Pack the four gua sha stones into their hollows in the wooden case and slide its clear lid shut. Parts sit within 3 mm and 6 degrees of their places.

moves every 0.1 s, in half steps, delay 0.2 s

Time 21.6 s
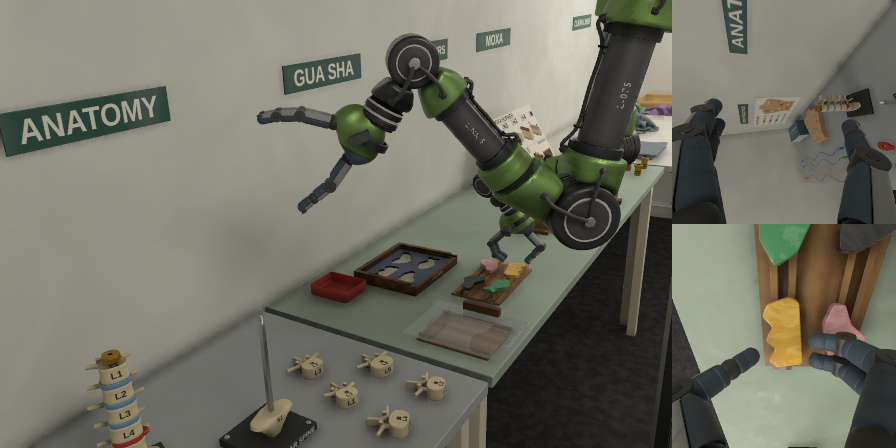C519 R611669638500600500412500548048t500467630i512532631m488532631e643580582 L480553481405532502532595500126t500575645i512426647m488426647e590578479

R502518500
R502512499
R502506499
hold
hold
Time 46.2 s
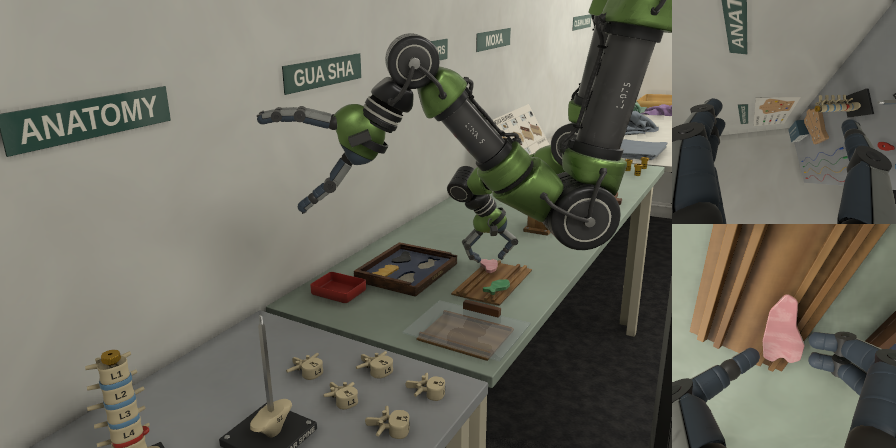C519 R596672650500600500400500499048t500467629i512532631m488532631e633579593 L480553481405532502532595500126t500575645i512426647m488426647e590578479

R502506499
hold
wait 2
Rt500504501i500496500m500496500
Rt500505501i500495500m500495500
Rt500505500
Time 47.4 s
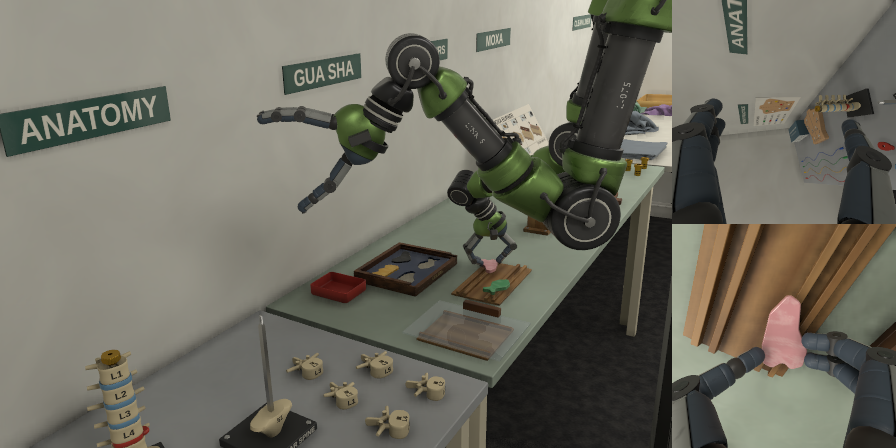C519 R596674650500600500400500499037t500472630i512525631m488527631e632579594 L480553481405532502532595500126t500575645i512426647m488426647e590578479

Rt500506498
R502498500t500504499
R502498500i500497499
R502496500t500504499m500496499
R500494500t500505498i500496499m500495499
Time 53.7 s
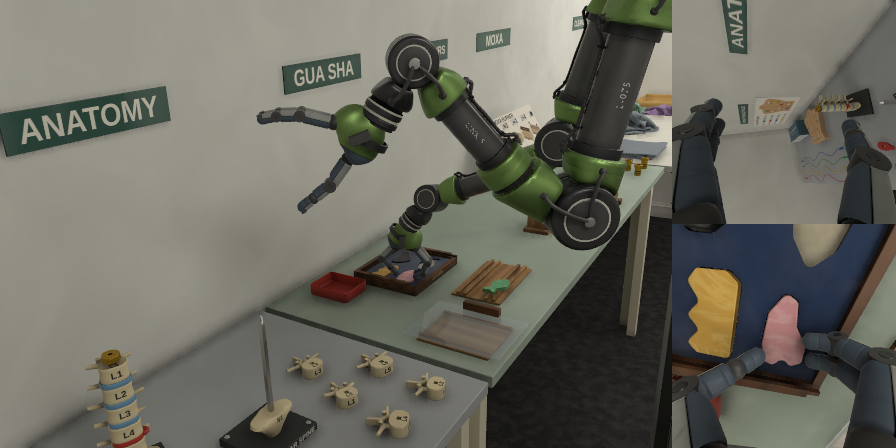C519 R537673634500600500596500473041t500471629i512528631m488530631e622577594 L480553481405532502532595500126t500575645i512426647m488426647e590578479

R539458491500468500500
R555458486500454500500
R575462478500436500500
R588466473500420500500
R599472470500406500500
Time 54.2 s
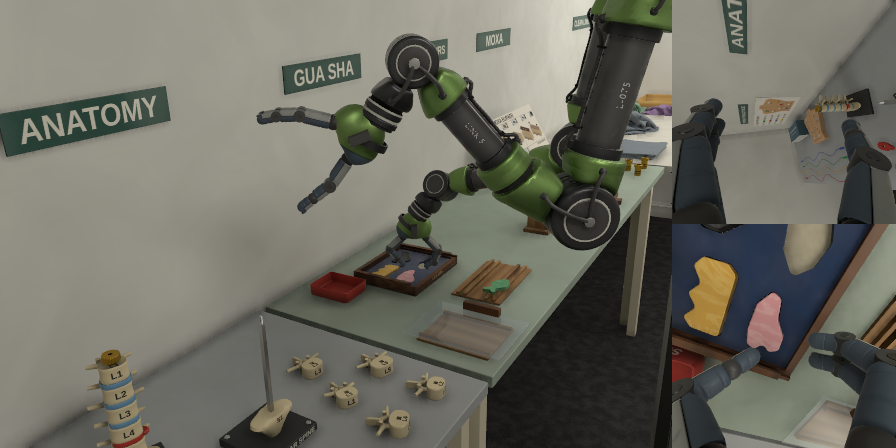C519 R546664631500600500600500501047t500467629i512532631m488532631e633579589 L480553481405532502532595500126t500575645i512426647m488426647e590578479

R606480467500398500500
R612488467498396500500
R614494467498394500500
R614500467498396500500
R610506468500398498500
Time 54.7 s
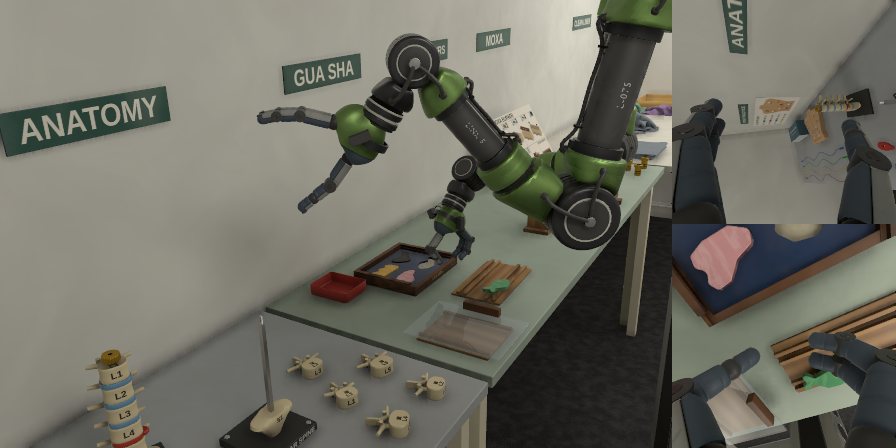C519 R570660624499600501572500570047t500467629i512532631m488532631e645580581 L480553481405532502532595500126t500575645i512426647m488426647e590578479

R603512471500408498500
R592516474500418498500
R577520479499432498500
R559522483499446496500
R542524489501462496500
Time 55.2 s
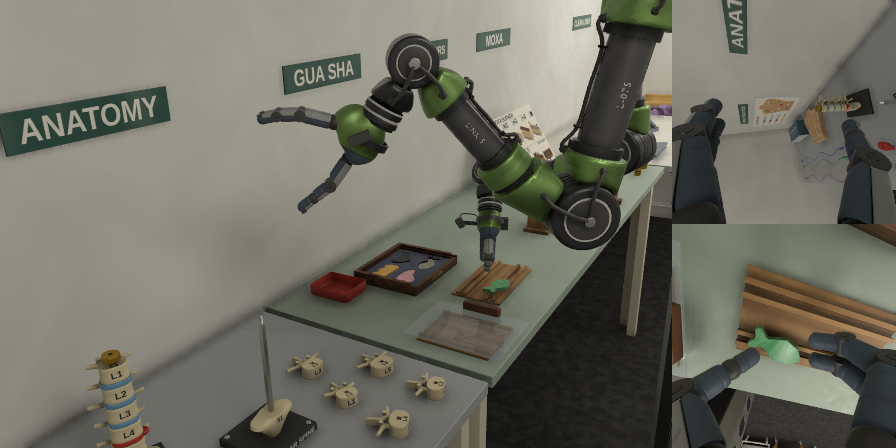C519 R591662618498600500511500599047t500467629i512532631m488532631e650579576 L480553481405532502532595500126t500575645i512426647m488426647e590578479

R527522492500476498500
R513516497
hold
hold
hold
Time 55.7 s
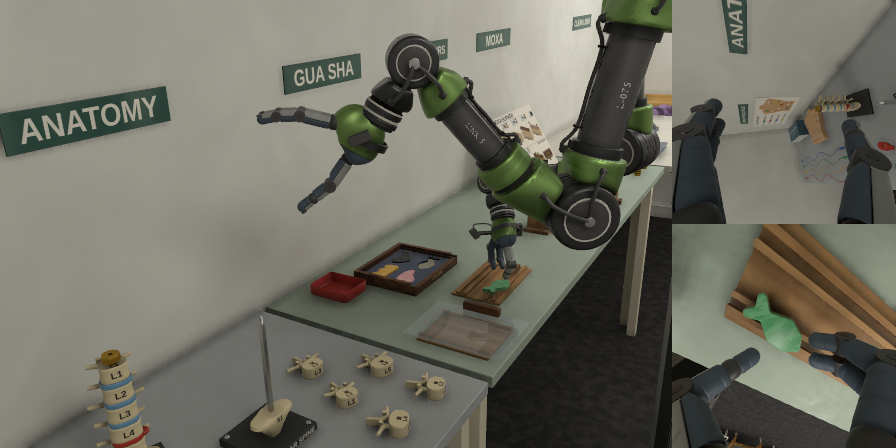C519 R597667616499600500492500600047t500467629i512532631m488532631e650579575 L480553481405532502532595500126t500575645i512426647m488426647e590578479

R502510499
R502522499
R502528499
R502528500
R502522500
R502518500
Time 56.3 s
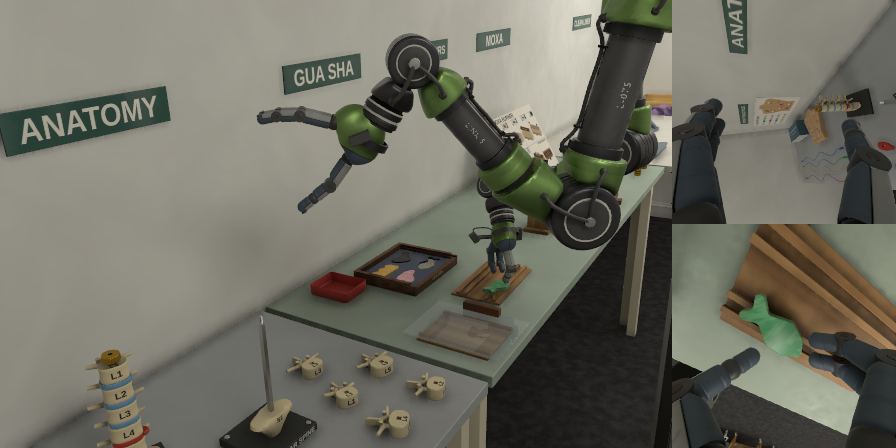C519 R597670616500600500492500600047t500467629i512532631m488532631e649579576 L480553481405532502532595500126t500575645i512426647m488426647e590578479

R500510500
R500506500
hold
hold
hold
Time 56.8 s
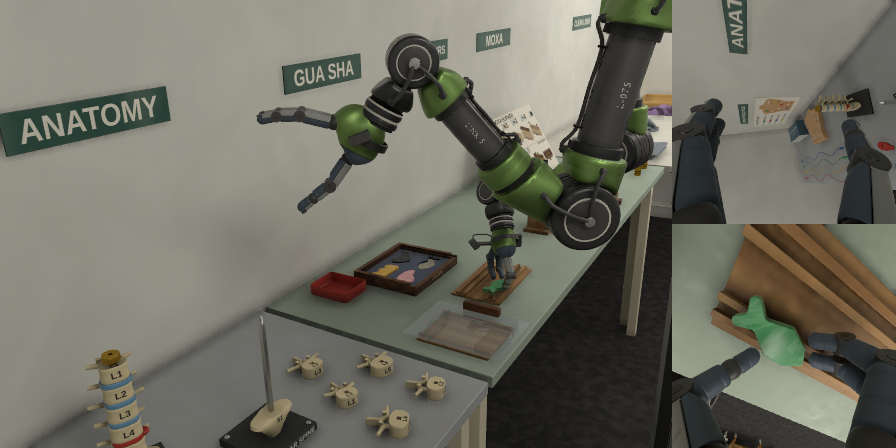C519 R596674616500600500492500600047t500467629i512532631m488532631e648579577 L480553481405532502532595500126t500575645i512426647m488426647e590578479

Rt500505500i500496500m500495500
hold
R502500499t500505500i500495500m500495500
Rt500505500i500495500m500495500
Rt500505500i500495500m500495500
Rt500499500i500495500m500500499
Ri500495500
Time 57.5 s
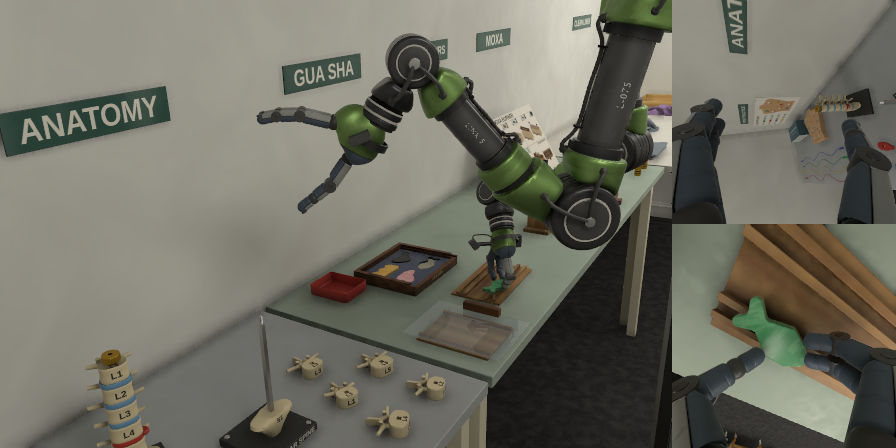C519 R596674616500600500492500600037t500473630i512527631m488527631e648579577 L480553481405532502532595500126t500575645i512426647m488426647e590578479

Rt500502499i500498499m500498499
Rt500506498i500497498m500496499
Rt500507498
R502500500t500506498i500496498m500496499
R502498500t500506498m500495499
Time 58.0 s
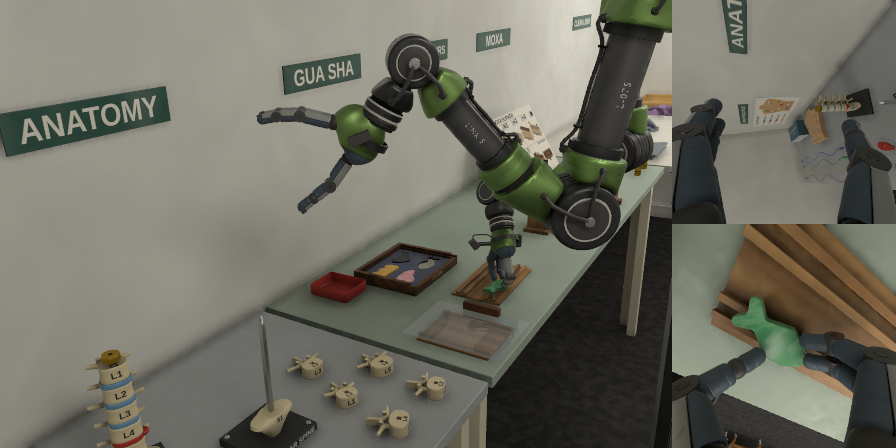C519 R597674616500600500492500600033t500475629i512523631m488526630e648579577 L480553481405532502532595500126t500575645i512426647m488426647e590578479

Ri500495498
R502496500t500507497m500494498
R502490500t500508497
R500482500501496502500i500494498m500493498
R497474503503488505500t500509496i500494497
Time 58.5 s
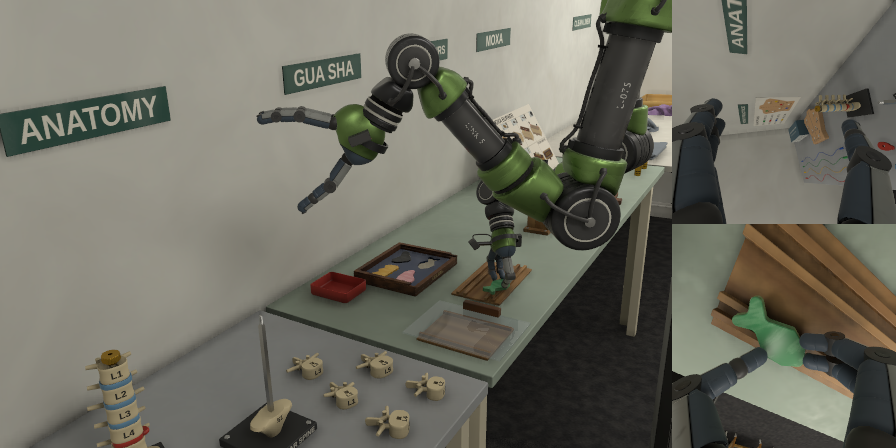C519 R597673616500600500492500600032t500475629i512523631m488526630e648579577 L480553481405532502532595500126t500575645i512426647m488426647e590578479

R492466508504476507500i500493497m500492497
R484462517508460510500t500510496
R476462523509440512500t500511495i500492497m500491497
R468466532512420511500
R458470538515404508500t500512494i500491496m500490496
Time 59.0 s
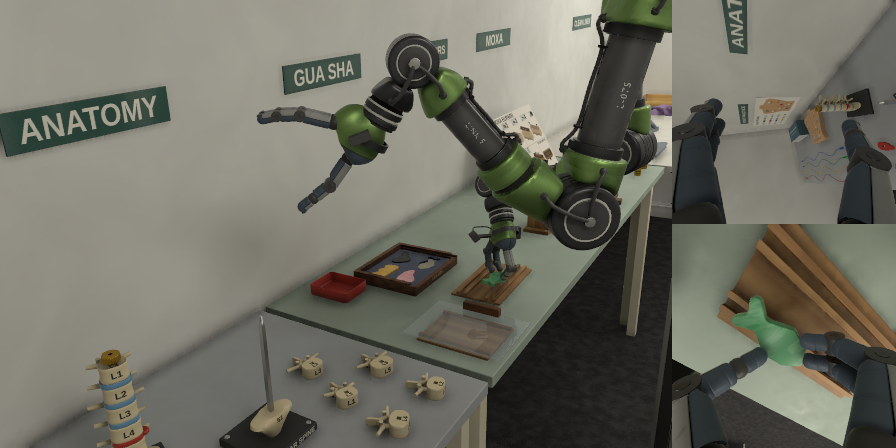C519 R595668618496600502479497598032t500475629i512523631m488526631e649579576 L480553481405532502532595500126t500575645i512426647m488426647e590578479

R453474543518396504500
R453478543518392500500
R453482543517390498500
R451486542518390494500
R451490542518390492500
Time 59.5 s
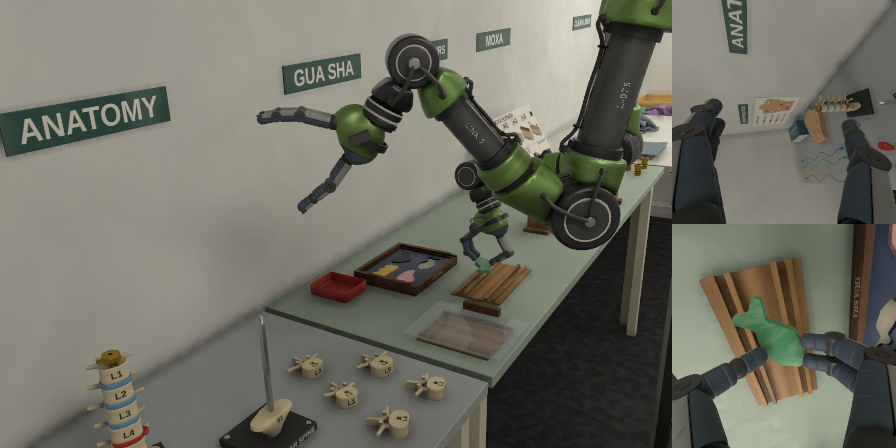C519 R585661627486599507416484552032t500475629i512523631m488526631e643580583 L480553481405532502532595500126t500575645i512426647m488426647e590578479

R451494544516390491500
R453496544515390489500
R453498544515390487500
R451500544513390487500
R451502544511390486500
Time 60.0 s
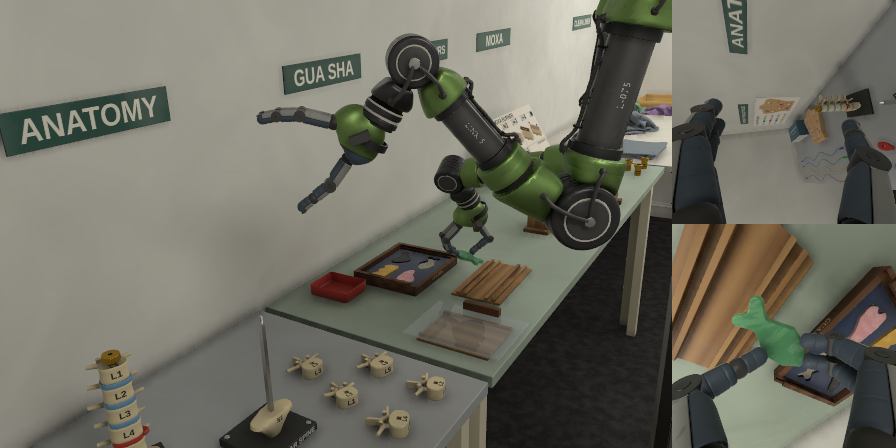C519 R573660637486599507406489468032t500475629i512523631m488526631e636579587 L480553481405532502532595500126t500575645i512426647m488426647e590578479

R453504544509390488500
R453508544507390487500
R453512543505392489500
R453516543505396489500
R458520540502406490500
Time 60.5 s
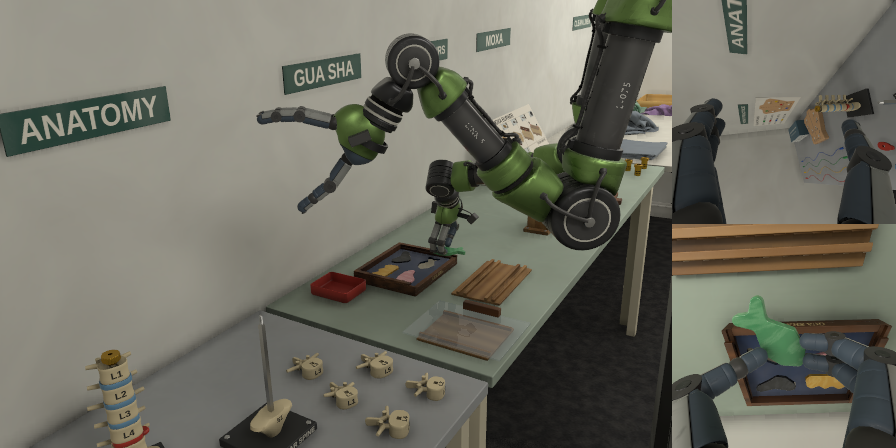C519 R563661646492600504455500411032t500475629i512523631m488526631e632579589 L480553481405532502532595500126t500575645i512426647m488426647e590578479

R466522533500420492500
R476522525497442493500
R484522515497462495500
R492516508499478498500
hold
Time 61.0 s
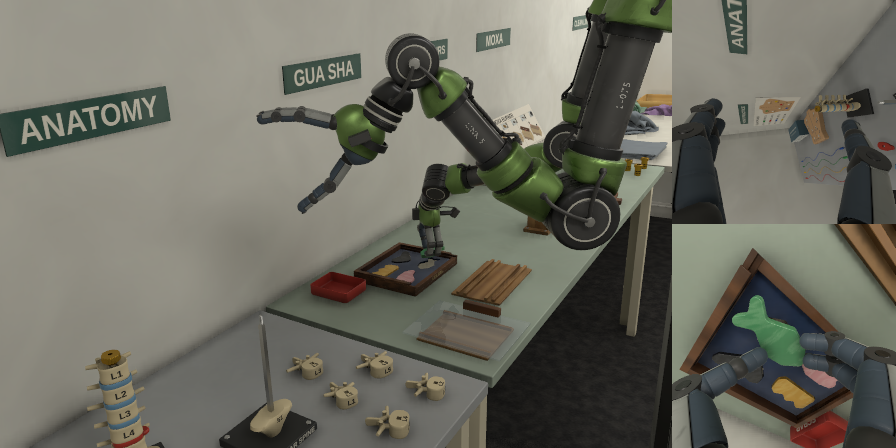C519 R554666655499600501525501403032t500475629i512523631m488526631e626578595 L480553481405532502532595500126t500575645i512426647m488426647e590578479

hold
hold
hold
hold
R502510499
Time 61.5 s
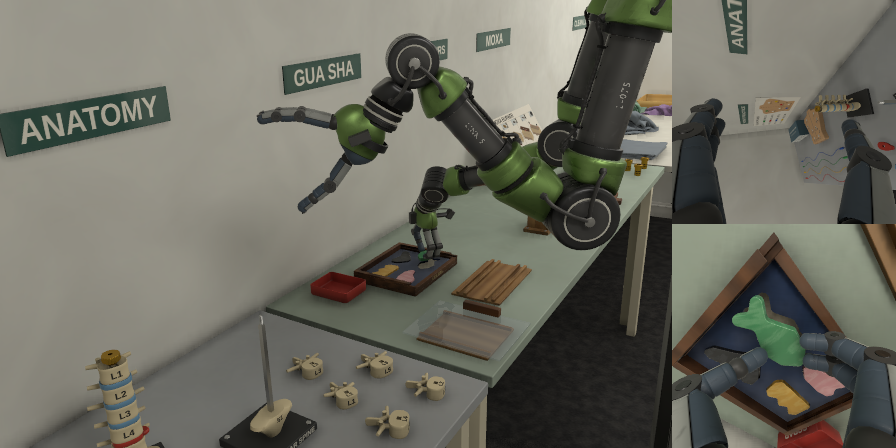C519 R553668656500600500532501405032t500475629i512523631m488526631e625577595 L480553481405532502532595500126t500575645i512426647m488426647e590578479

R500520498
R500524498
R500522500
R502516500
R502510500
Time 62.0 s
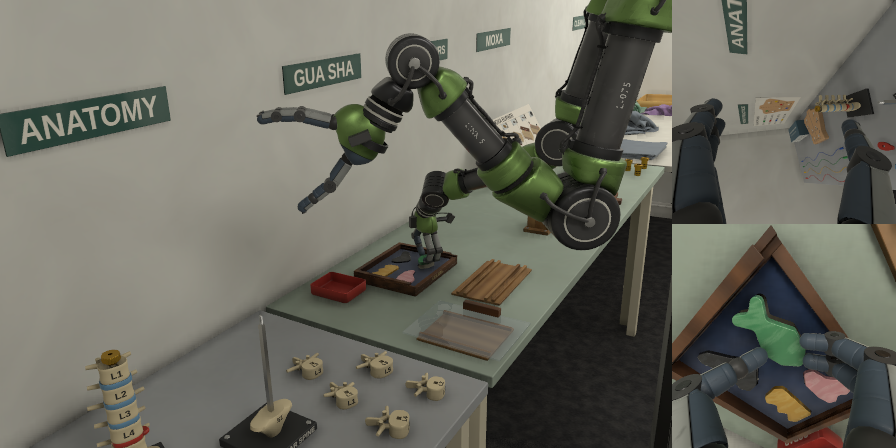C519 R553672656500600500531500405032t500475629i512523631m488526631e623577596 L480553481405532502532595500126t500575645i512426647m488426647e590578479

R502506499
hold
R500502498
hold
R502502500
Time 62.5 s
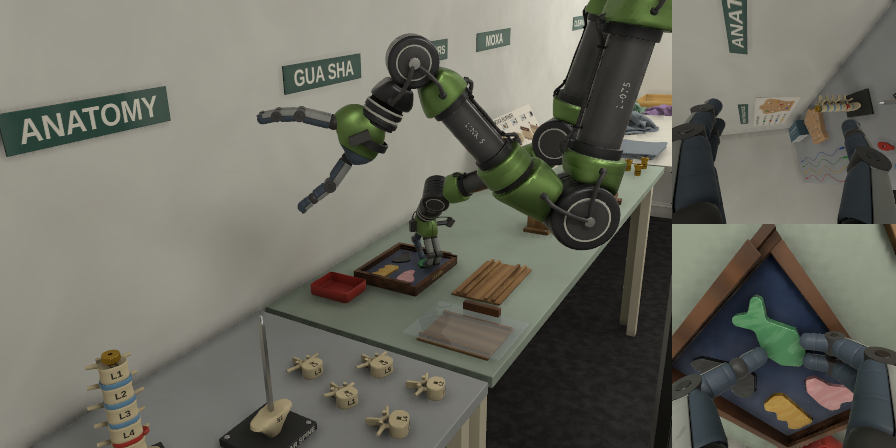C519 R553674656500600500531501405032t500475629i512523631m488526631e622577597 L480553481405532502532595500126t500575645i512426647m488426647e590578479

R502502499
R502502499
R502502499
hold
hold
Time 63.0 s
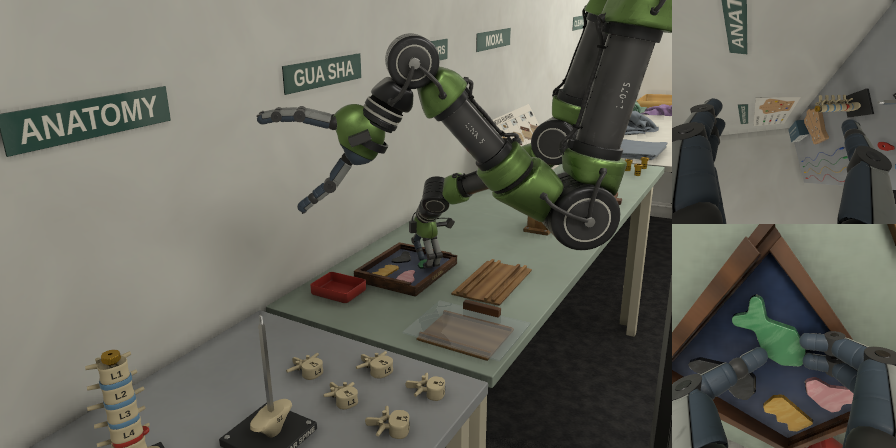C519 R553674656500600500531500405032t500475629i512523631m488526631e622576597 L480553481405532502532595500126t500575645i512426647m488426647e590578479

hold
R502498500t500506498i500496499m500495498
R502496500t500501500i500499500m500499500
Rt500498500i500502500m500502500
R502494499t500497500i500503500m500503500
R502490499498500500500t500496500i500505500m500504500
R503486495m500501500
R505474487498504500500
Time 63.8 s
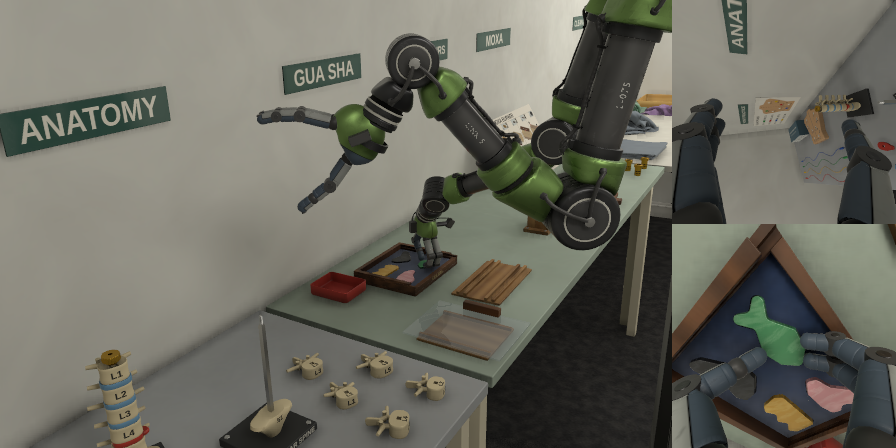C519 R553674656500600500531501405035t500474629i512525631m488527631e622577597 L480553481405532502532595500126t500575645i512426647m488426647e590578479

R510464476498508501500
R514458456495516503500
R524458434493524504500
R530460408490532506500
R536464389488540506500
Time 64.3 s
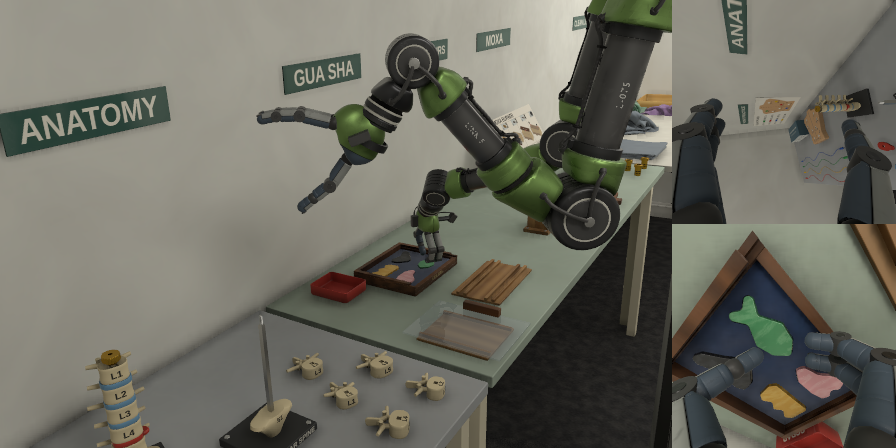C519 R554667650499600498525498403040t500471629i512528631m488528631e629578592 L480553481405532502532595500126t500575645i512426647m488426647e590578479

R541472376487544505500
R545480369485548505500
R546488365481548504500
R544494362481548504500
R544500364479548501500
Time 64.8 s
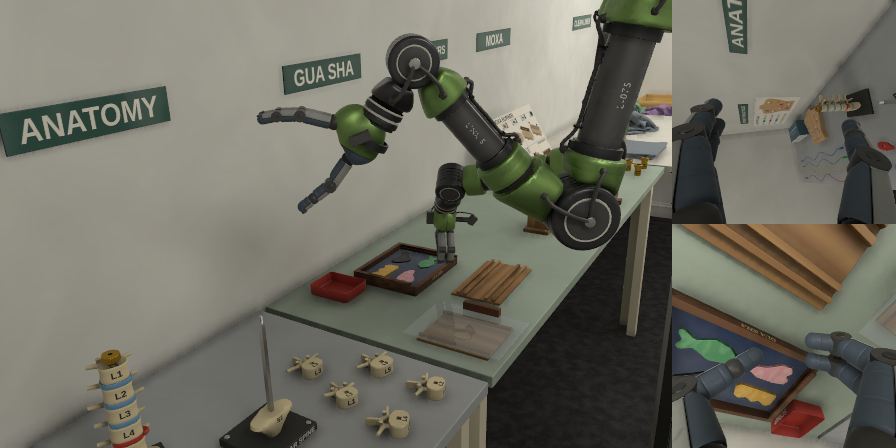C519 R561661627493599491497491400040t500471629i512528631m488528631e642580584 L480553481405532502532595500126t500575645i512426647m488426647e590578479

R546506365479548501500
R544510375480546499500
R539514384480540499500
R533518403482534498500
R526524422486526499500
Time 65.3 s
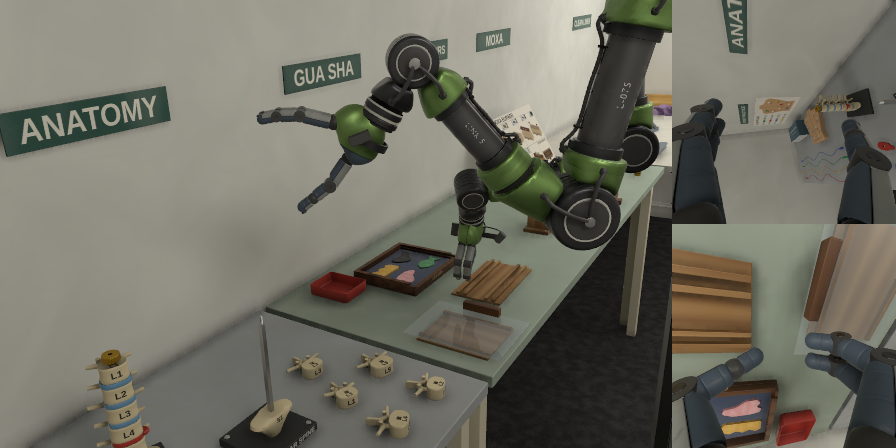C519 R571661597485597482462477410040t500471629i512528631m488528631e655579583 L480553481405532502532595500126t500575645i512426647m488426647e590578479

R518526449490518498500
R512522468492512498500
R506514485
hold
hold
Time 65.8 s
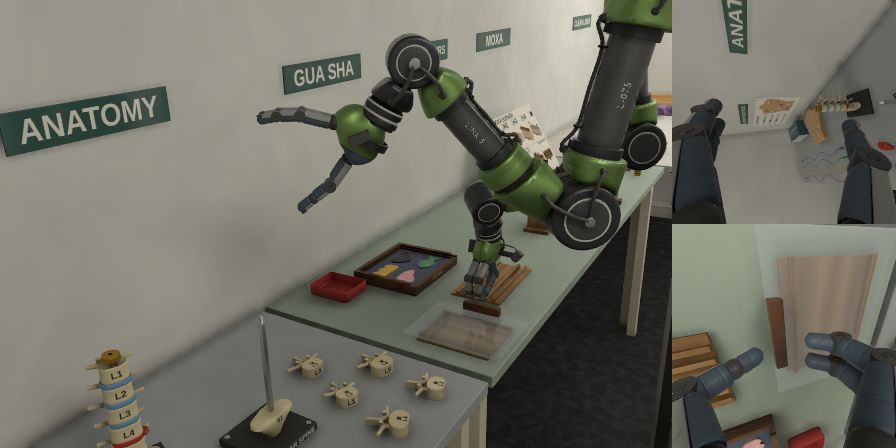C519 R576666580482595476444470422040t500471629i512528631m488528631e657578585 L480553481405532502532595500126t500575645i512426647m488426647e590578479

hold
R502512500t500504500i500495499m500496500
R501522502i500494499m500495500
R501528502t500505501m500495500
R502526500t500501500i500499500m500499500
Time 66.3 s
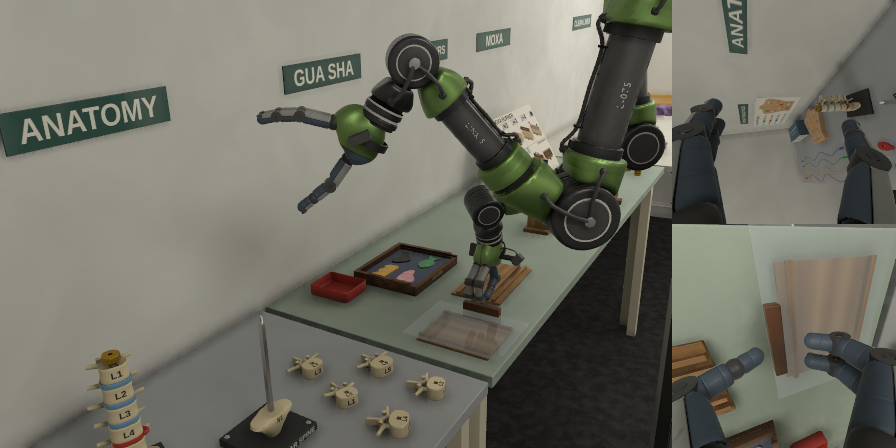C519 R576668580482595475444470423037t500473629i512526631m488527631e657578585 L480553481405532502532595500126t500575645i512426647m488426647e590578479

R504524501t500505498i500496499m500496499
R502518500t500502499i500499500m500498500
R502512500t500506498i500496499m500495499
Rt500499501i500500501m500500501
Rm500501500
